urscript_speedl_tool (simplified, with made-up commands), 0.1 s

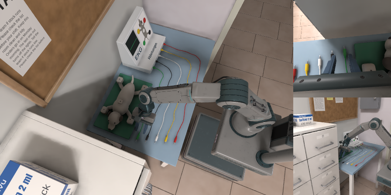R -61 950 221, -20 84 -51, -93 1 38, 34. Base. Camera 1022, -3 92 39, 100 3 0

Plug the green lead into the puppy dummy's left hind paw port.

speedl(in_tool([0.001, 0.021, 0.034, 0.06, -0.14, 0.03]), a=5)
rq_move(177)
set_base([0.000, 0.000, 0.00])
